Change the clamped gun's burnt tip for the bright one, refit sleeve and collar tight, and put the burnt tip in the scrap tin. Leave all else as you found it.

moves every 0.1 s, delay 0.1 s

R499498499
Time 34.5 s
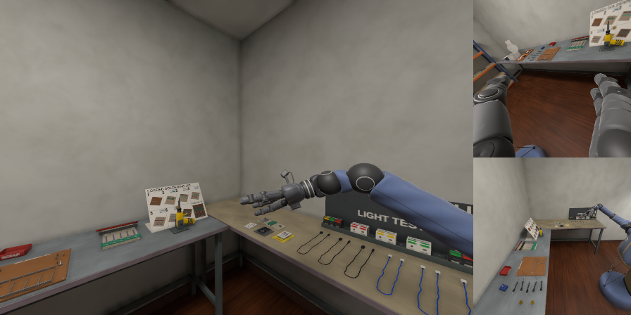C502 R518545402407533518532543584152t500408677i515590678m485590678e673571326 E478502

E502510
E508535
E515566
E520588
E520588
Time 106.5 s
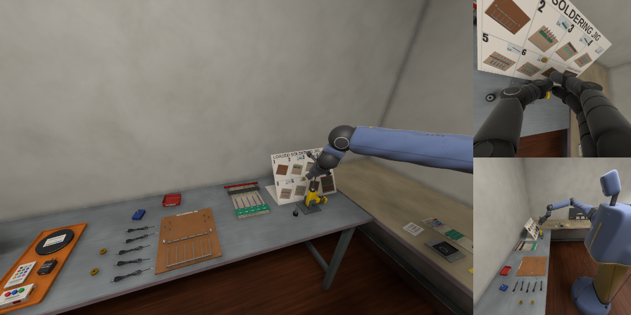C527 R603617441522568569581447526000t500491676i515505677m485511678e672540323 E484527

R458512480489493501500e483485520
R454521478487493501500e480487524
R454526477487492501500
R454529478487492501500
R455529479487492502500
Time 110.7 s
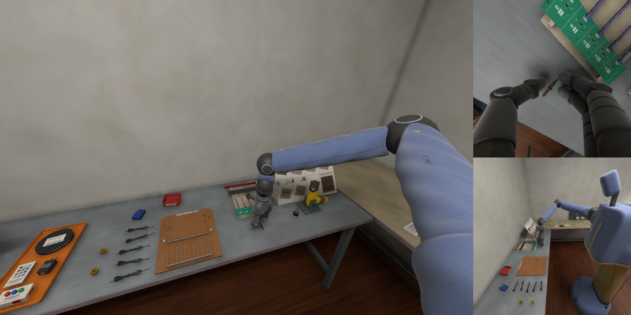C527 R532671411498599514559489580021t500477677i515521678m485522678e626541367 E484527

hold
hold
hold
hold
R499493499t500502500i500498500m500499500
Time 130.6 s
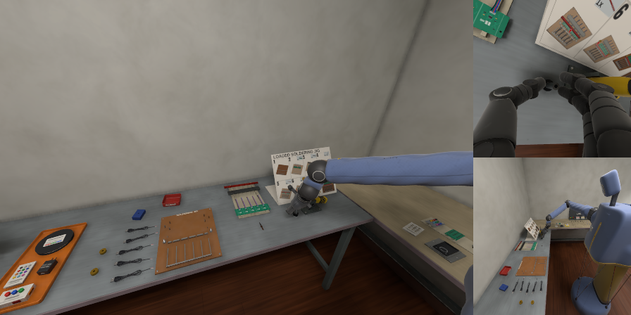C527 R583665429509584553583464543024t500476677i515523678m485523678e664549335 E484527

hold
hold
hold
Rt500505500i500495500m500495500
Rt500506500m500494500
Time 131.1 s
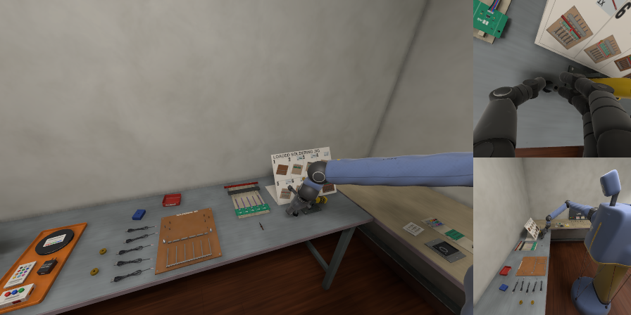C527 R583665429509584554583464543022t500477677i515522678m485522678e664549335 E484527

Rt500506500i500495500m500494500
Rt500506500i500495500m500494500
Rt500506500i500495500m500494500
Rt500506500i500494500m500494500
Rt500500499i500494500m500499499
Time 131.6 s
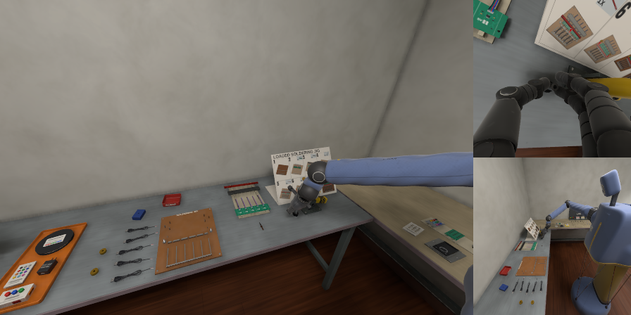C527 R583665429509584554583464543006t500486678i515514678m485515680e664549335 E484527

Ri500494500
Rt500503499i500499500m500496499
Rt500508498i500498498m500493498
Rt500511496i500496497m500491497
Rt500512495i500495497m500489496
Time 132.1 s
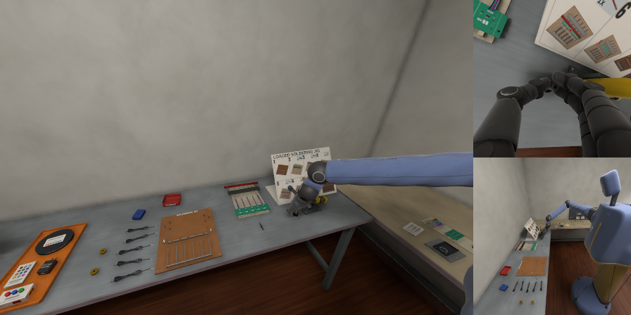C527 R583665429509584554583464543002t500487677i515508677m485515679e664549335 E484527

Rm500488496
hold
Rt500509497m500487495
hold
hold
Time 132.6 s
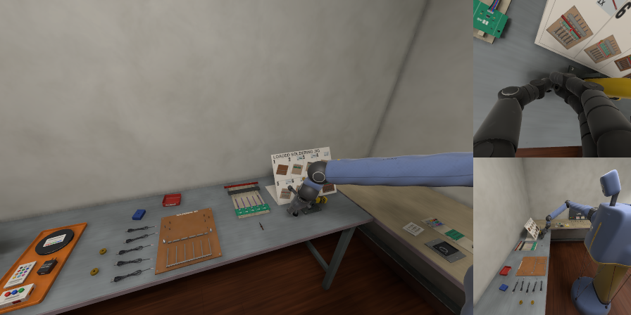C527 R583665429509584554583464543000t500489677i515505675m485516680e664549335 E484527

hold
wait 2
R499494499
R500488499
R501477500
R502467501500501500500
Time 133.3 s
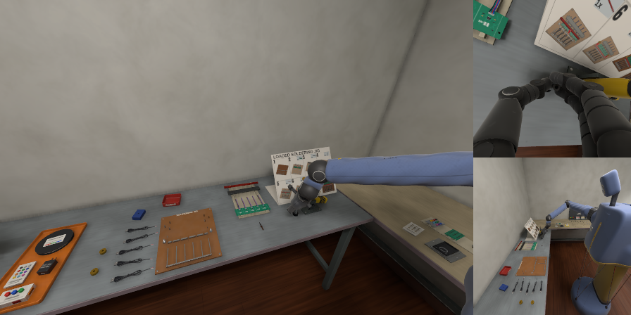C527 R583662429509584554583464543000t500489677i515505675m485516680e665548334 E484527

R505454503500503500500e504487493
R508447505500504500500e505484491
R511443507500504500500e504485492
R512442507500505499500e503484493
R512441507500505499500e501483495
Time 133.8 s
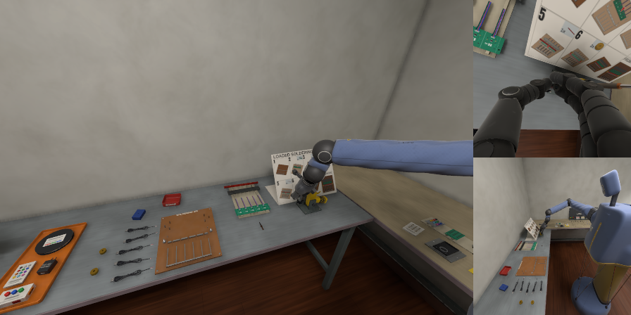C527 R588638431510584553585465539000t500489677i515505675m485516680e668541330 E484527

R511441508500505499500e500485497
R512443508500505499500e500486497
R515445510500505499500e499484497
R522457514500504499500
R528469518500504499500
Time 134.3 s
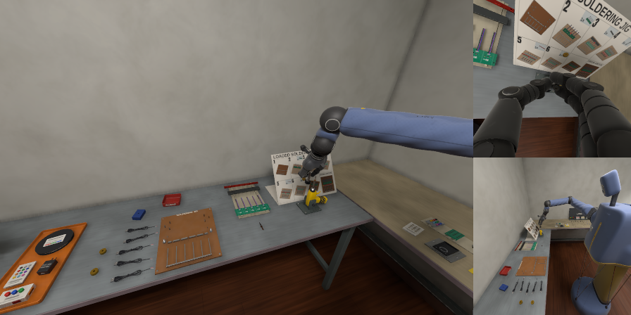C527 R595610436515584552588465532000t500489677i515505675m485516680e668533327 E484527

R527486516500504500500
R521497513
R511504506
R503504501
hold
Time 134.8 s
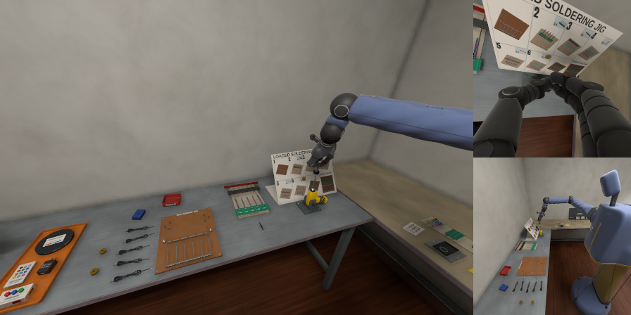C527 R606606443516584551589465528000t500489677i515505675m485516680e669534326 E484527

R498499498
hold
hold
hold
Rt500508496m500486494
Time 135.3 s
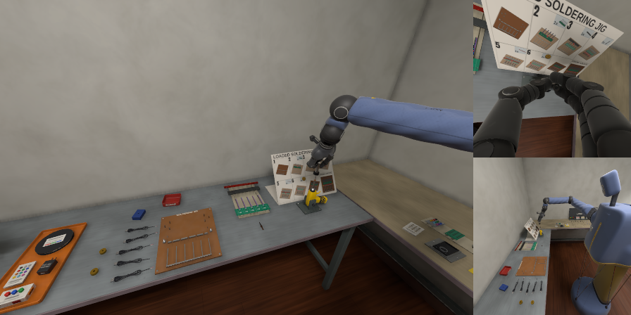C527 R606607443517584552589465528000t500489677i515505675m485516680e669534326 E484527

R499499498500500499500
R499500498
R499504498500500499500
R500507497500500499500
R500511497
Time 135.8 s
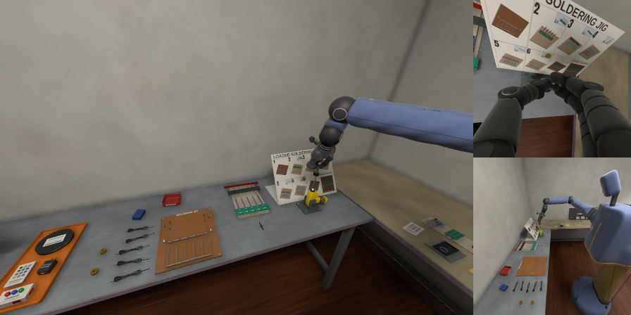C527 R606609443518584552589464528000t500488677i515505675m485515679e669535326 E484527

R499514498
R499515499e500504501
R499513499
R499507499
R499504498
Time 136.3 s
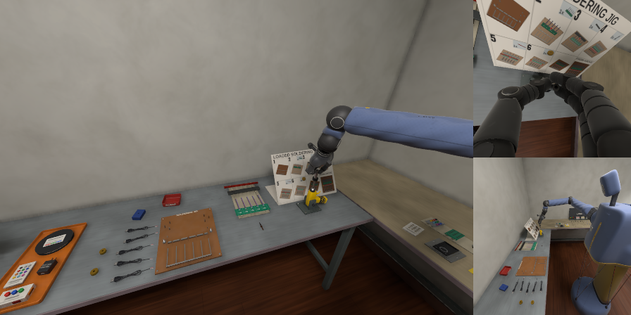C527 R606617443518584552589463528000t500488677i515505675m485515679e669537326 E484527

R499501499
R498501499
R498500498
R499499497
R500499497
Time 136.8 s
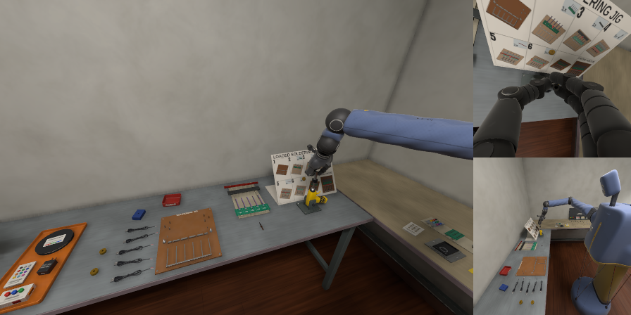C527 R606618442518584552589463528000t500488676i515505675m485515679e669537327 E484527

R501499498
R501499499
R500500500
R499500500
hold
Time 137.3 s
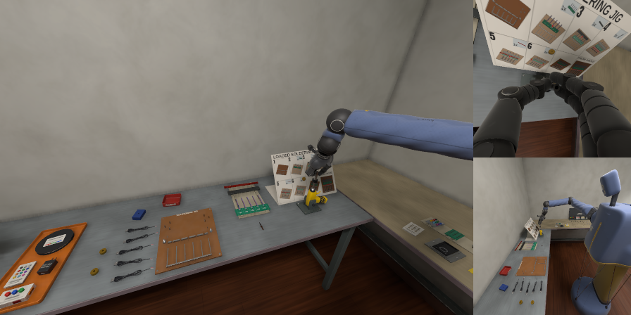C527 R606618443518584552589463528000t500489676i515505675m485516679e669537327 E484527

R498500499
R498500498
R499500497
R500500498
hold
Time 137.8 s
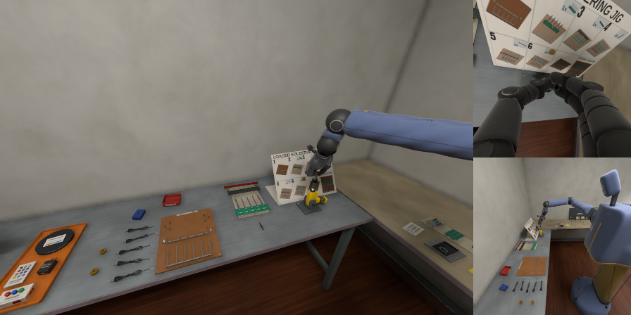C527 R606618443518584552589463528000t500489676i515505675m485516679e669537327 E484527

R500500499
Rt500507498
hold
hold
R500500499
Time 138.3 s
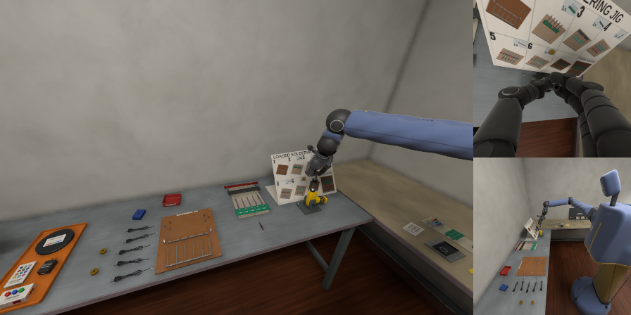C527 R606618443518584552589463528000t500489677i515505675m485516679e669537327 E484527

R500500500
hold
R498499498
hold
R499499497
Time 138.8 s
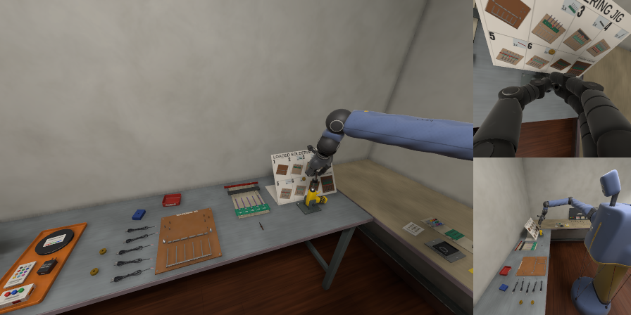C527 R606619443518584552589463528000t500488677i515505675m485515679e669537327 E484527

R500498497
hold
R500497499
R500498500
R499498500
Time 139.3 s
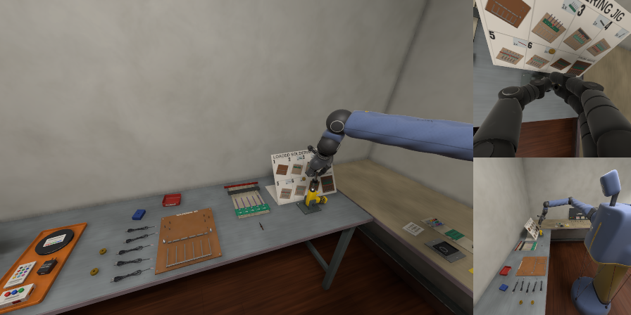C527 R606619442518584552589463528000t500488677i515505675m485515679e669538326 E484527

R499498500
R499498499500500499500
R499498498
hold
hold
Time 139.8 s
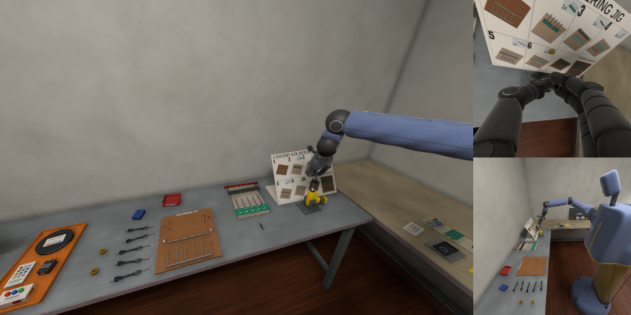C527 R606619443519584552588463528000t500488677i515505675m485515679e669537327 E484527

R499503498
R499508498
R499515498
R499518499
R499518499
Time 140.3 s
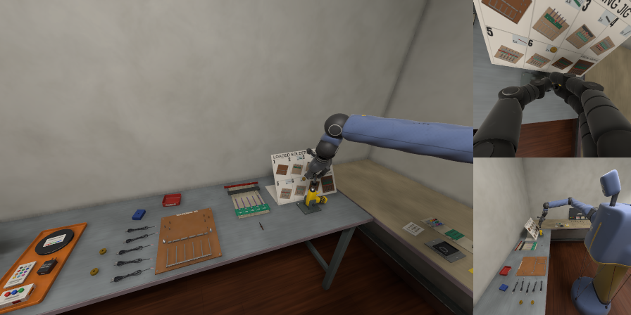C527 R606625443519584551588463528000t500488677i515505675m485515679e669539327 E484527

R500515498e501503499
R499509498e501502499
R499503498
R499501498
hold
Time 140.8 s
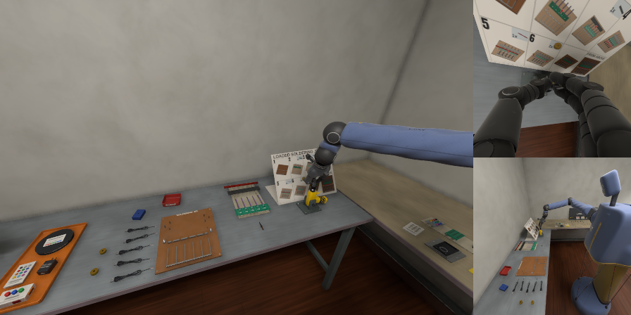C527 R606630442519584552588463528000t500488677i515505675m485515679e669540328 E484527

hold
Rt500506497m500489496
Rt500502499m500496499
Rt500499500i500501500m500501500
Rt500498500i500503500m500502500
Rt500497500i500504500m500503499
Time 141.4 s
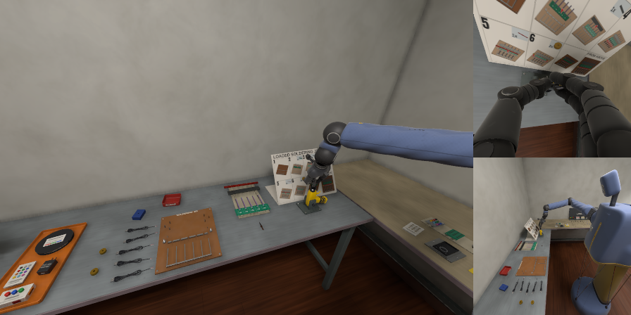C527 R606630442519584552588463528002t500487677i515505675m485518680e669540328 E484527

Rt500496500i500505500m500504499
R499498499t500489500i500512502m500509499
Rt500491500i500512503m500505500
Ri500510503m500501500
hold
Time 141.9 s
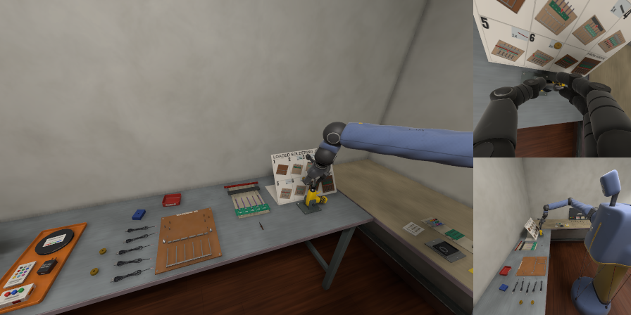C527 R606630442519584552588463528023t500476677i515519678m485524679e669540328 E484527

Ri500503501
Ri500502500
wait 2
R499499499498501501500t500496500i500505500m500504500
R500500499495501502500
R500501500491501503500
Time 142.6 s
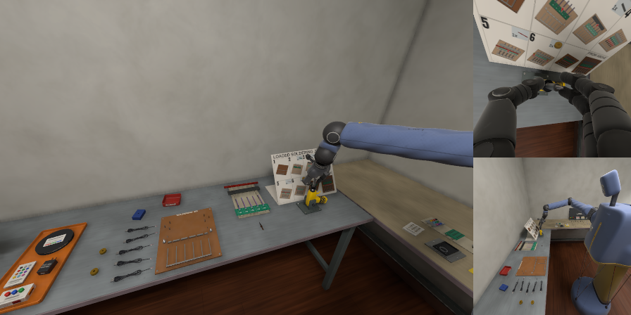C527 R606631443518585549589465529030t500473677i515525678m485526678e668540329 E484527

R500503500488502505500
R501504500485502506500
R502505500484502506500
R501505500483502506500
R501506500483503506500e478489523
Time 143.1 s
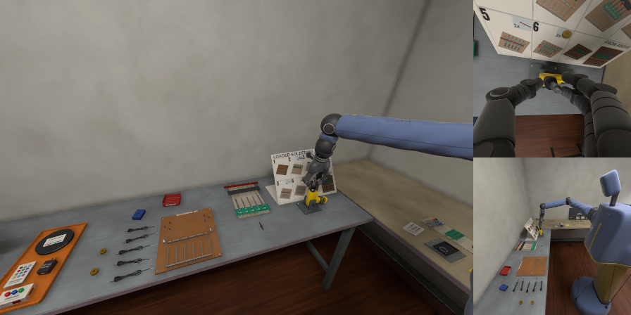C527 R607634442510596525593482533033t500472677i515527678m485527678e662537336 E484527

R500505500484503506500e476485523
R501504500485502505500e476488522
R501507499489501504500e481498519
R500508500492501503500e486501514
R500507499e491503510
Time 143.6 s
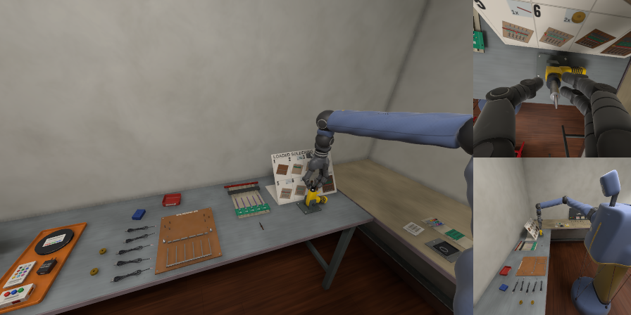C527 R607639442501600501595499532033t500472677i515527678m485527678e652532345 E484527

R500504499
R499500498500500500500
hold
R499498499
hold
hold
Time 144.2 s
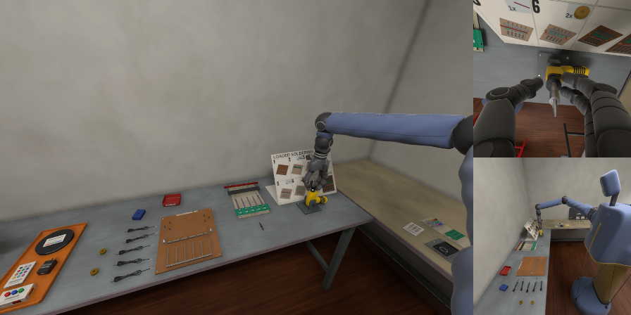C527 R607641442500600500595500531033t500472677i515527678m485527678e652533346 E484527

hold
Rt500506500i500494500m500494500
R499498499500501500500
R499498499500502500500t500506500i500494500m500494500
R499498499500503500500t500506500i500494500m500494500
R499498498500504500500t500501500i500494500m500499500
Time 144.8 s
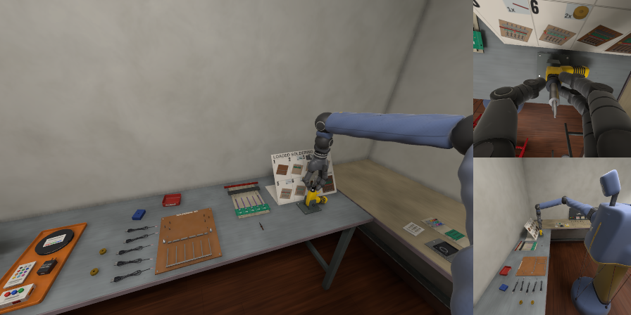C527 R607641442500600500596500529020t500478677i515521679m485521679e652533346 E484527

R499498498500506500500t500503499i500498499m500497499
R499499499500511500500t500508496i500495497m500493497
R499499499500518500500t500513495i500491496m500489496
R499498499500531499500t500510497i500493498m500491497
R500498500500543499500t500509497
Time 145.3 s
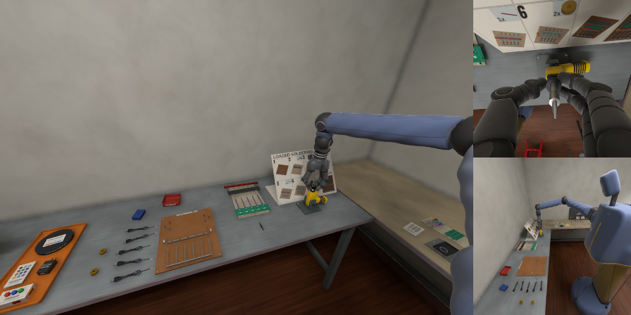C527 R607641442500600500600500501018t500480677i515519678m485521678e651534346 E484527

R500498500501550500500t500510496i500492497m500491497e498507504
R500498500501550500500t500511496i500491497m500490497
R500498500500550500500t500513495m500489496
R500498500500551500500
R500498499500551500500e499506502
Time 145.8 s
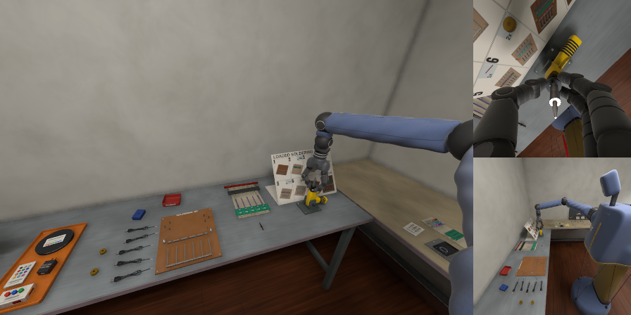C527 R607641443500600499563499422017t500480677i515519678m485521678e652538347 E484527

R501498499500551500500t500512495
R501498499500551500500
R501498499500550499500
R501498498500550499500e499505502
R500498498500550500500
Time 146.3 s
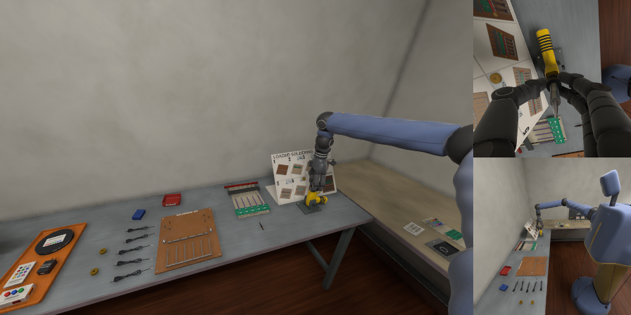C527 R608641443500600499477499403017t500480676i515519678m485521678e653540346 E484527

R500497498501551500500e500501500
R500498498500550500500
R500497498500551500500e499501501
R500498498500550500500
R499498497500550499500e499500501
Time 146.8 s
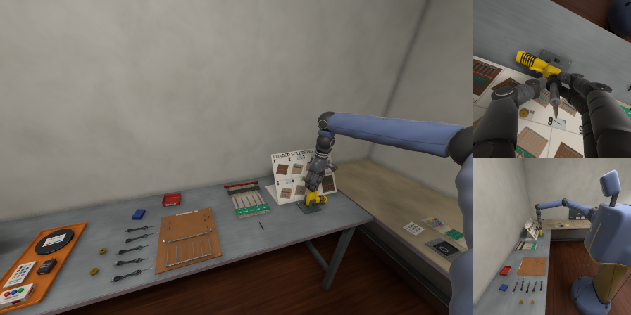C527 R609641443499600500409499459017t500480676i515520678m485520678e654541345 E484527

R499498497500549499500
R499498497500548500500e499503502
R499498497500548500500e500501500
R499498497500548500500
R498498498500548500500e499502501
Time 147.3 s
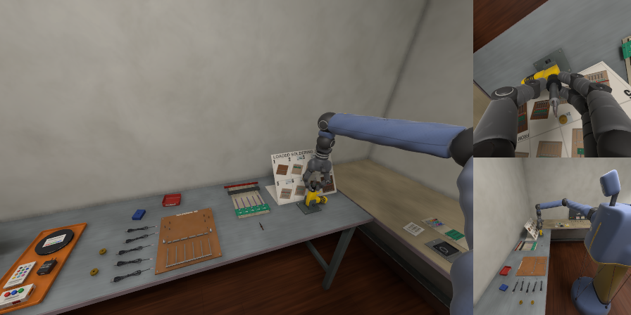C527 R608641442499600500410499543017t500480676i515519678m485520678e654541345 E484527

R498498498500549500500
R498497498500549499500e498501502
R498498498500548499500
R498498498500548500500e498500502
R498498499500548500500
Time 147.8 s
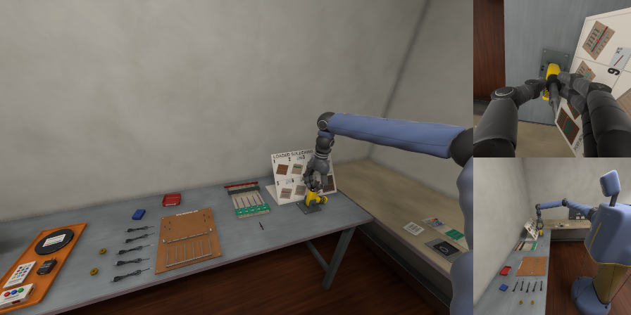C527 R608641441500600500476500597017t500480676i515519678m485520678e654541345 E484527

R498497499500548500500e497500503
R498498499500549500500e497500503
R498498499500550500500
R498498499500538500500e497501503
R499498499500518500500
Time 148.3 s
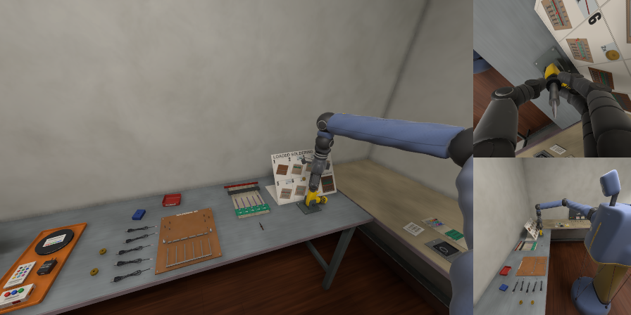C527 R607641442500600500555500583017t500480676i515519678m485520678e654541345 E484527

hold
Ri500490496
Rt500511496
R499498499500499499500t500506498i500496498m500495498
R499497498500497499500t500499500i500501500m500501500e497496502
R499497498500491500500t500499500i500502500m500502500e498495501
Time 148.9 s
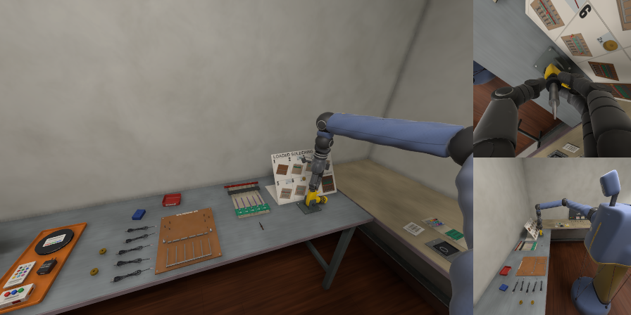C527 R607641442501600500557500582019t500479677i515520678m485521678e653540345 E484527

R500498498500483500500t500497500i500503500m500503500
R500498498500471500500t500496500i500503500m500503500
R500498498500459500500t500494500i500505500m500505500e499497500
R501498498500451501500t500496500m500503500
R501498499500449500500
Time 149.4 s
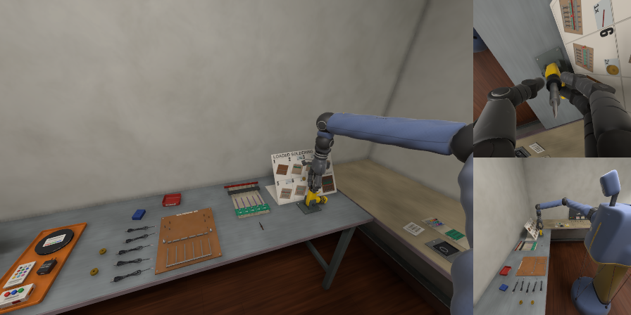C527 R608640441500600500503500600031t500473677i515526678m485526678e654537345 E484527

R501499499500450500500i500501500e498496501
R500498499500450500500
R500497499500450500500
R501498499500449500500e497496502
R501498500500450500500
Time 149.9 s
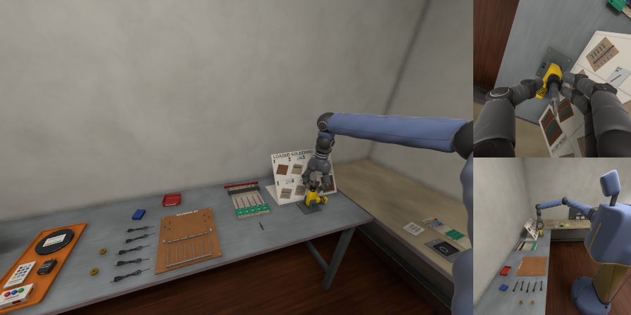C527 R608641442500600500423500563032t500472677i515527678m485526678e653535345 E484527

R500498500500450500500
R500498500500450500500e495494503
R500498500500450500500
R499498500500449500500
R499498500500450500500e495494503
